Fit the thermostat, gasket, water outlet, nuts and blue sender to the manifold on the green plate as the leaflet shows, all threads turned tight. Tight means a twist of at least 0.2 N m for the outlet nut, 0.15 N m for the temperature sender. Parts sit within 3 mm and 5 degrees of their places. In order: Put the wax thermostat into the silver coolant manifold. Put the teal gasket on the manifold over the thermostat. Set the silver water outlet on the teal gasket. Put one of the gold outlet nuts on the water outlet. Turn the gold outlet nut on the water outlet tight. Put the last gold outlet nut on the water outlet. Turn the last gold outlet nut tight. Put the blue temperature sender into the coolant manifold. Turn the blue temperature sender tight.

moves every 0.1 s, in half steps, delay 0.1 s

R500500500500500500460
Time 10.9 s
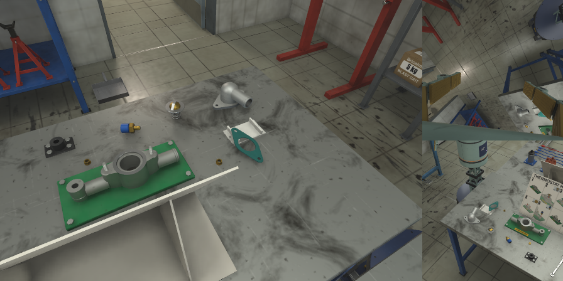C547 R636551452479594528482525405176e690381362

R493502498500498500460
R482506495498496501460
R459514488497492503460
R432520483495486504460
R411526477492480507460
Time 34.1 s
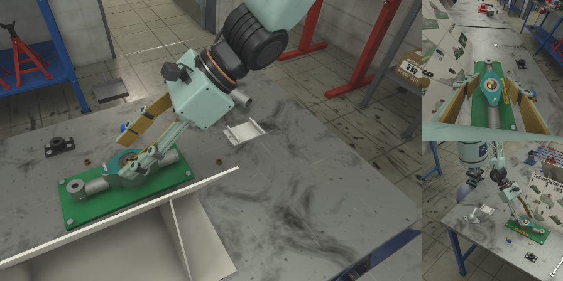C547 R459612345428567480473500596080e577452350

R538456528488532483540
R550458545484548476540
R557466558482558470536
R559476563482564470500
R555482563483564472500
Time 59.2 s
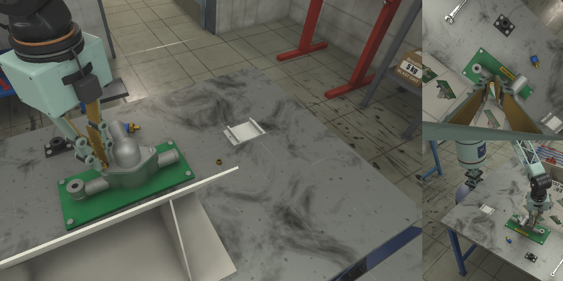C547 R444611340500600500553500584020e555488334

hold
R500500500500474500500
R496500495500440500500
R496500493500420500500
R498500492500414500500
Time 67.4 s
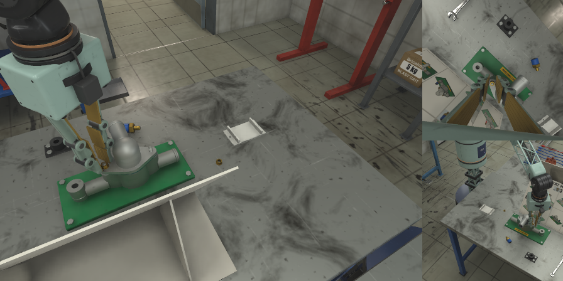C547 R443611339500600500532500595020e555489333

R500500492500414500500
R500500492500414500500
R502500493500416500500
R502500493500416500500
R504500493500414500500
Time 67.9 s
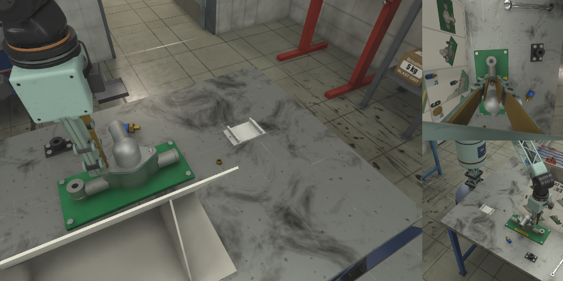C547 R443611337500600500457500590020e555489332

R506498494500414500500
R507500496500414500500
R507500496500414500500
R507498496500414500500
R508498498500420500480
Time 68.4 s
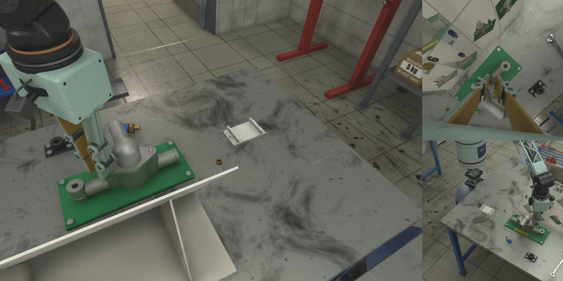C547 R445611336500600500406500533020e556486331

R504498501500450500500
R502502499500480500500
R500502500
hold
hold
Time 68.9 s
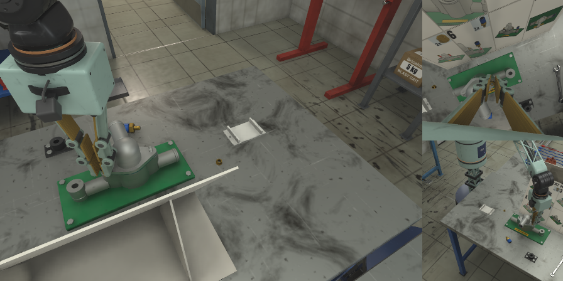C547 R446611336500600500400500503012e556485331

R498502501500508500500
R496502499500536500500
R492502500500566500500
R492502502500582500500
R493502504500586500500
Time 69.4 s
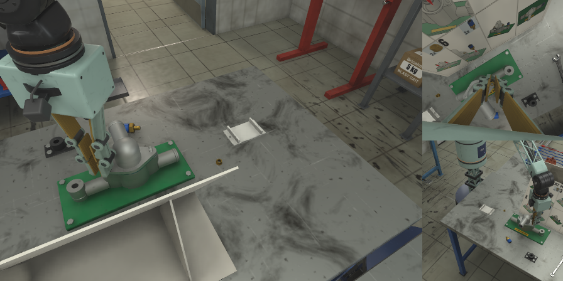C547 R445611336501600500406500534012e556487331

R493502504501588502500
R494502506501588502500
R495502506501586502500
R496502507501586502500
R498502507501586502500
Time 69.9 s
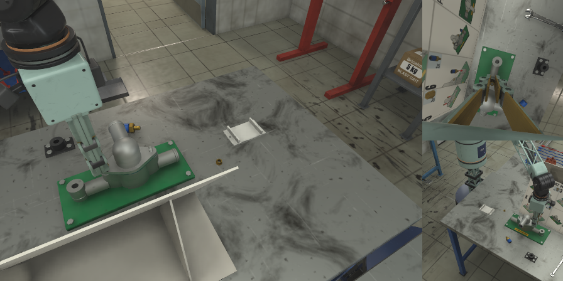C547 R443611338500600500457500590012e555490332

R500502506500586500500
R500502506502586499500
R502502508502586499500
R504502507500586500500
R503502503500566500510
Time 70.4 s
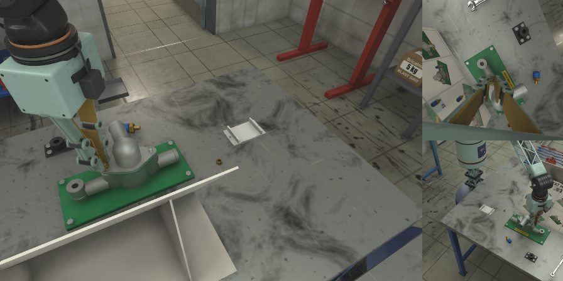C547 R443611340500600500533500595012e555489334

R502502501502534499508
hold
hold
R499498498500480500500
R496500495500448500500
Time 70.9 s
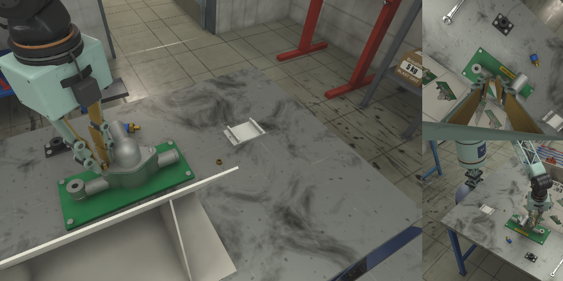C547 R444611340500600500553500585020e555489334

R498500492500424500500
R498500492500414500500
R500500492500414500500
R500500492500414500500
R501500491500414500500
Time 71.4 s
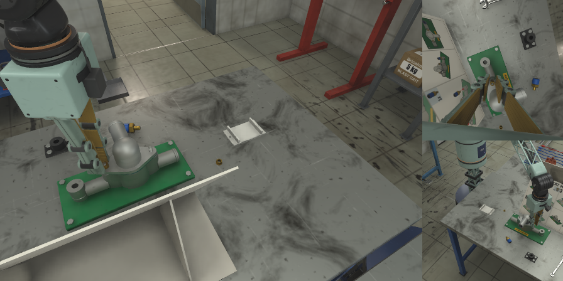C547 R443611338500600500486500599020e555489332

R504500493500414500500
R505500494500414500500
R505500494500414500500
R505498496500414500500
R507498496500414500500
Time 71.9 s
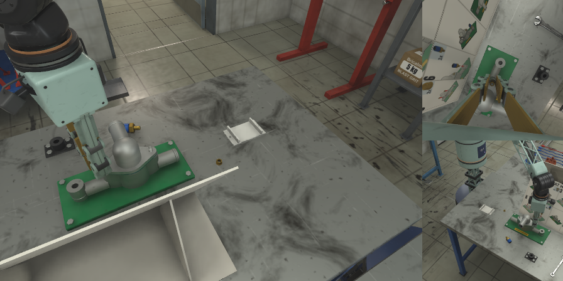C547 R444611336500600500421500561020e556487332

R508500498500414500500
R508500498500420500480
R506498498500450500500
R502500499500480500500
hold
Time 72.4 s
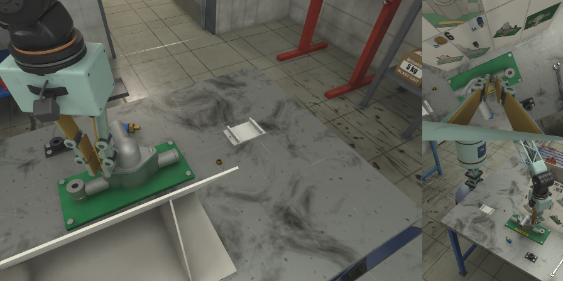C547 R446611336500600500400500504012e557485331

hold
hold
R498502501500508500500
R496502501500536500500
R492502502500566500500
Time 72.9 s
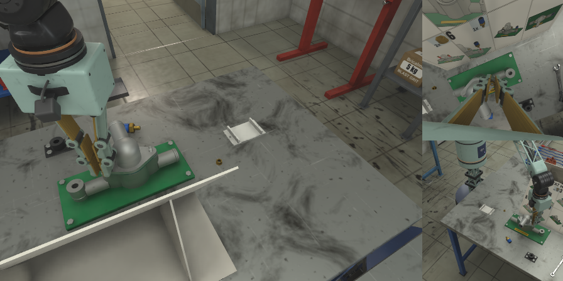C547 R446611336500600500401500513012e556485331

R492502502500584500500
R493502504500588500500
R493502504501586502500
R494502506501586502500
R496502507501586502500
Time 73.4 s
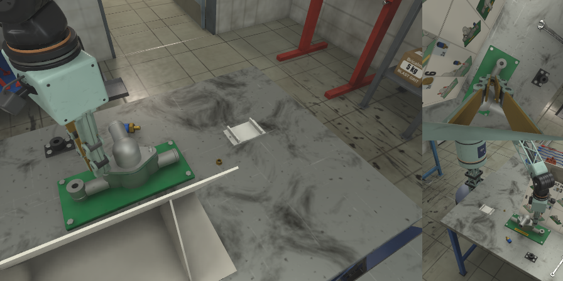C547 R444611337500600500437500578012e555489332

R496502507500588500500
R498502507500586500500
R500502506500586500500
R502502508502586501500
R502502508502586499500
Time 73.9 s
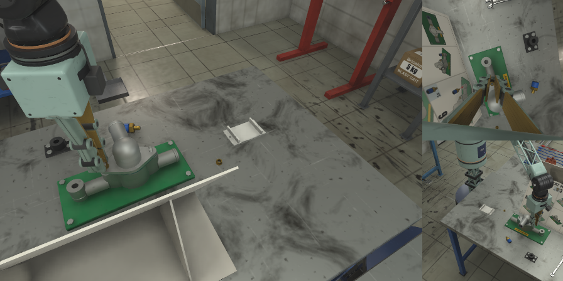C547 R443611339500600500510500600012e555489333

R504502507502586499500
R503502503499566498510
R502502501500534500508
hold
hold
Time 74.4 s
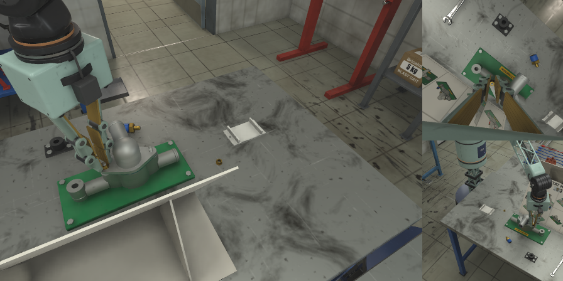C547 R444611340500600500554500584020e555489334

R499500498
hold
R499500498500482500500
R499500496500448500500
R498500492500424500500
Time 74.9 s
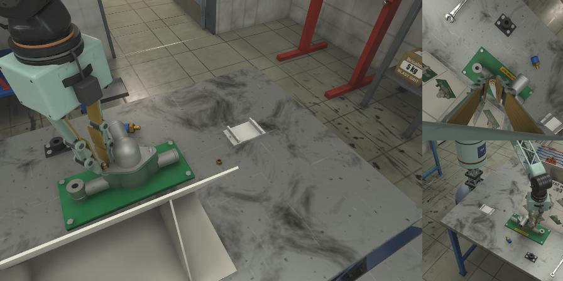C547 R443611340500600500539500592020e555489334

R497500490500414500500
R500500492502414499500
R500500494502414499500
R502500493500414500500
R502500493500414500500
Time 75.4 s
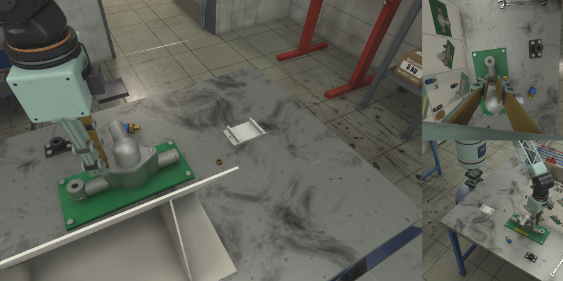C547 R443611338500600500463500593020e555489332

R504500493500414500500
R506498494500416500500
R507500496500414500500
R505498496500414500500
R507498496500414500500
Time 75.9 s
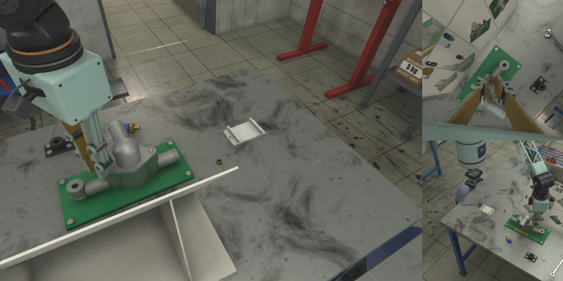C547 R445611336500600500409500541020e556487331

R508500498500420500480
R506500500500450500500
R502500499500482500500
R500502500499498498500
hold
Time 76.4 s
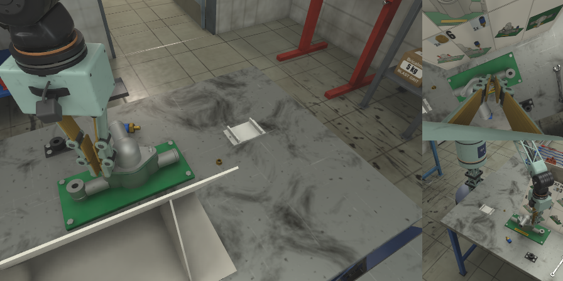C547 R446611336500600500400500504012e556485331

hold
hold
hold
R496500501500534500500
R492500502500568500500
R492500502501586502500
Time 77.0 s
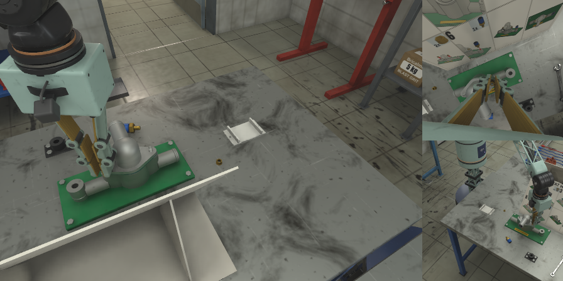C547 R445611336501600500402501519012e556487331

R493500504501586502500
R493500504501586502500
R494500506500588500500
R495500506501586502500
R496500507501586502500
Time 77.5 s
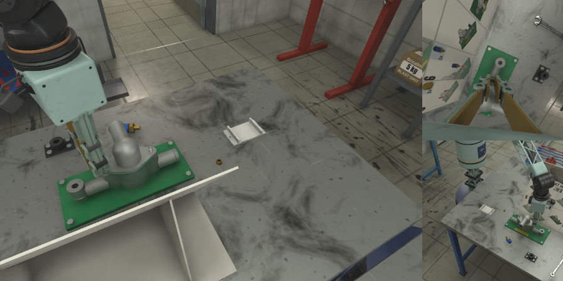C547 R444611337501600500444501583012e555489332

R498500507502586501500
R500500506502586499500
R500500506500586500500
R502500508500586500500
R504500507500586500500
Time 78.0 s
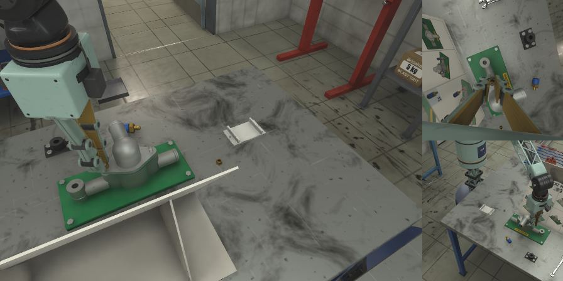C547 R443611339500600500518500598012e555489333

R503500503500566500510
R502500501500534500508
hold
hold
hold
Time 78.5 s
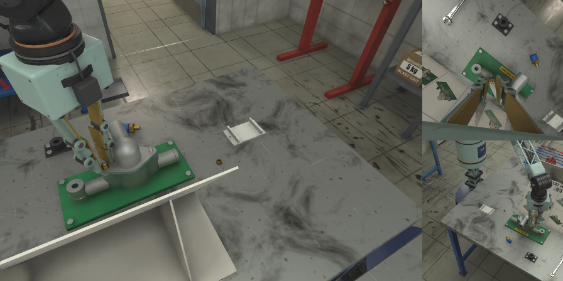C547 R444611340500600500554500584020e556488334

hold
R499500498499482498500
R496500495500448500500
R496502493500422500500
R500500492500414500500
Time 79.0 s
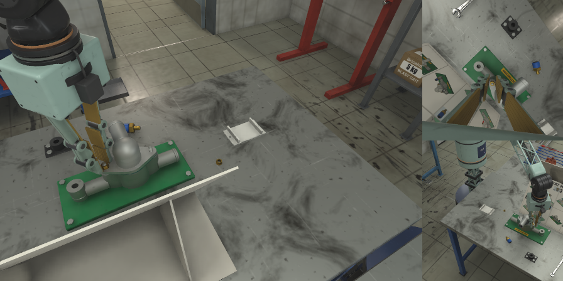C547 R443611339500600500524500597020e555489333

R500502492500414500500
R501500491500414500500
R502500493500414500500
R502500493500414500500
R505500494500416500500
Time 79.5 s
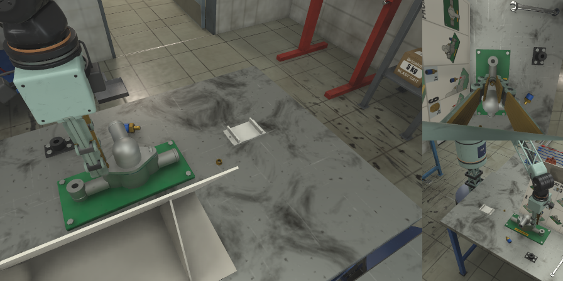C547 R443611337500600500449500586020e555489332

R506500494500416500500
R506500494500414500500
R505498496500414500500
R508498498500414500500
R508498500500420500480
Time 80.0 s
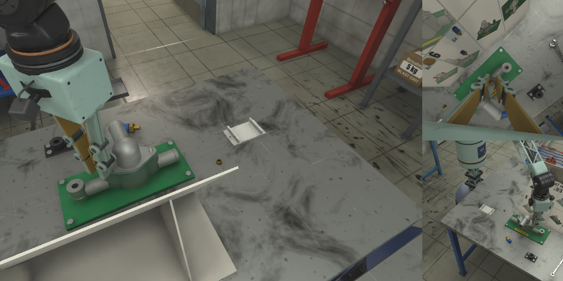C547 R445611336500600500404500526020e556486331

R506500498500448500500
hold
hold
hold
hold
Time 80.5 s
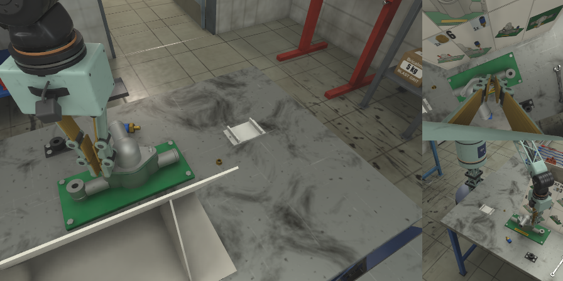C547 R446611336500600500400500504012e556485331

R498500501500506500500
R496500501500534500500
R492500502500566500500
R492500502500584500500
R493500504501586502500
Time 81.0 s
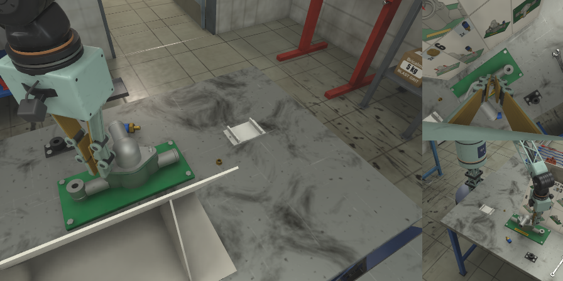C547 R445611336501600500409501542012e555488332

R493500504501586502500
R495500506501586502500
R496500507501586502500
R498500507502584501500
R498500507502586499500
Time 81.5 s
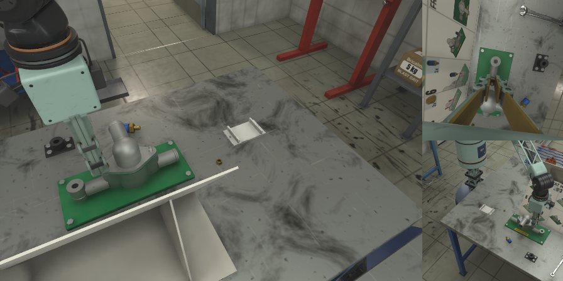C547 R443611338500600500464500593012e555489333

R500500506502586499500
R500500508500586500500
R502500508500584500500
R504500507500586500500
R503500503502568499510
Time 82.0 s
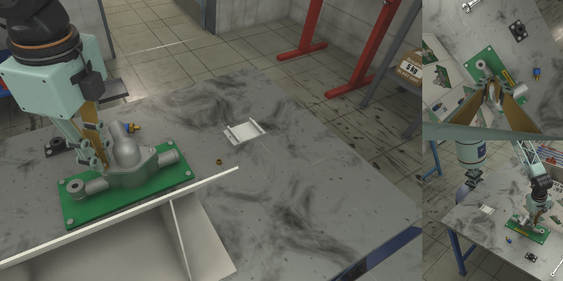C547 R443611340500600500540500592012e555489334

R502500501502534499508
hold
hold
R499500498500480500500
R498502494500448500500
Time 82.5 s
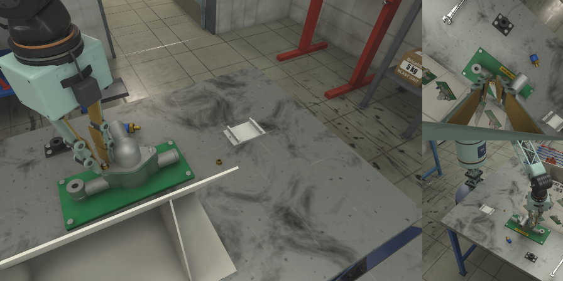C547 R444611340500600500549500587020e555489334

R498500492500424500500
R498500492500414500500
R500500492500414500500
R500500492500414500500
R501500491500414500500
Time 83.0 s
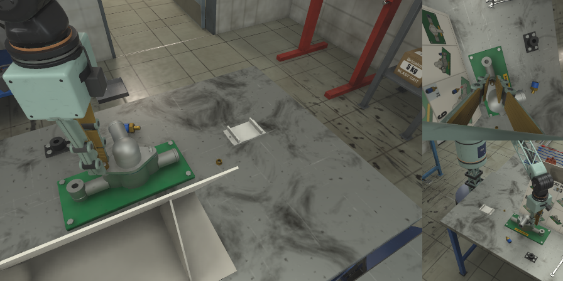C547 R443611338500600500478500598020e555489332

R502500493500414500500
R505500494500416500500
R505500494500414500500
R507500496500414500500
R507498496500414500500
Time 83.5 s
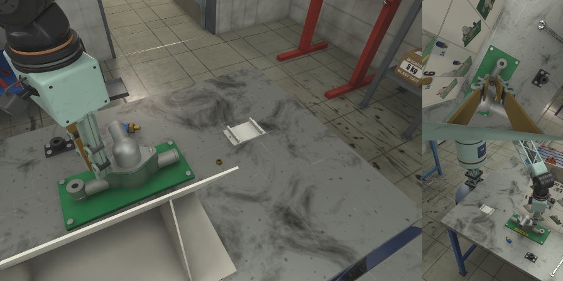C547 R444612336500600500416500554020e556487332

R508500498500416500500
R508498498500420500480
R504500499500448500500
R502500499
hold
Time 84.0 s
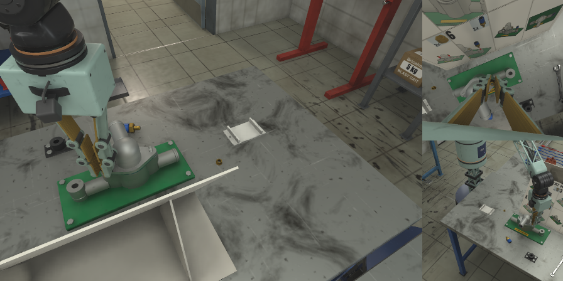C547 R446611336500600500400500503012e556485331

R498500501500508500500
R496500501500536500500
R492500502500566500500
R492500502500582500500
R493500504500586500500
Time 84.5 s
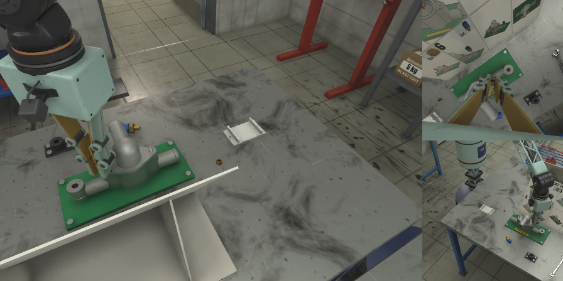C547 R445611336500600500409500541012e556487332

R493500504501586502500
R494500506501586502500
R496500507500586500500
R498502507502586499500
R498502507502586499500
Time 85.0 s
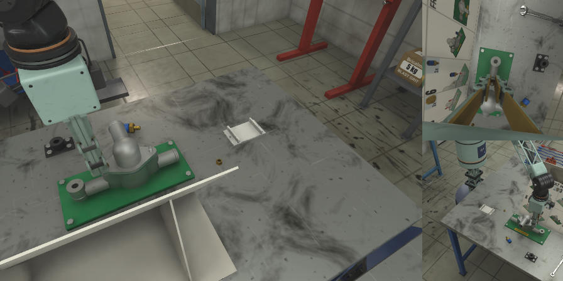C547 R443611338500600500472500596012e555490333

R500502506502584499500
R502502508500586500500
R502500508502586499500
R504500507502584499500
R503500503502566499510
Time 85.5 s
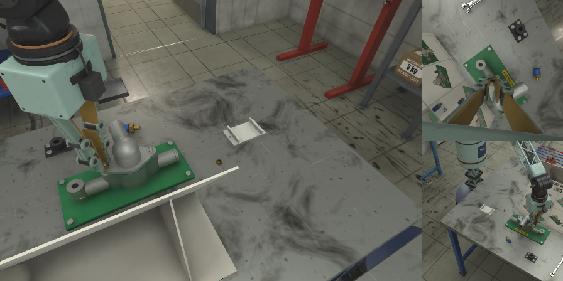C547 R443611340500600500540500592012e555490334

R502500501500534500508
hold
hold
R499502498502480499500
R498502494502448499500
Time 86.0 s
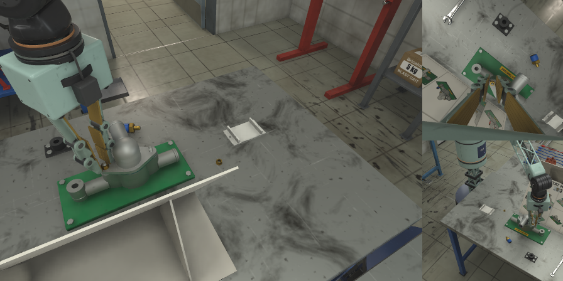C547 R444612340500600500549500587020e555489334

R498500492500422500500
R498500492500412500500
R500500492500412500500
R501500489500414500500
R502500493500416500480
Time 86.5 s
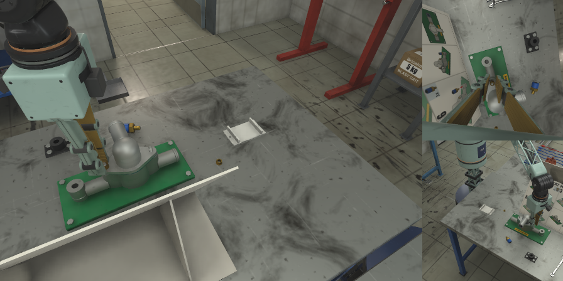C547 R443612338500600500477500597020e555489332

R501500496500442500500
hold
hold
hold
hold
